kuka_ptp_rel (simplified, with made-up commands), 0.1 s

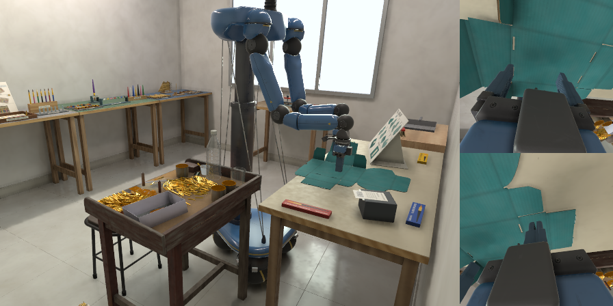R joints -1 18 78 0 -97 0, 549 -209 73, 0 0 -100, 1 -100 0, 3. L joints -26 12 90 3 -98 26, 476 15 88, 4 -7 -100, 0 -100 7, 90. Torso joints 745. Base. Camera 905 -1683 596, -53 79 -30, 83 56 2

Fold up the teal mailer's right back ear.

R: PTP_REL {A1 1.20, A2 2.38, A3 -6.42, A4 -0.02, A5 4.03, A6 -1.18}
R: GRIP(0.0)
L: PTP_REL {A1 -1.44, A2 1.74, A3 -6.00, A4 -0.86, A5 3.09, A6 1.25}
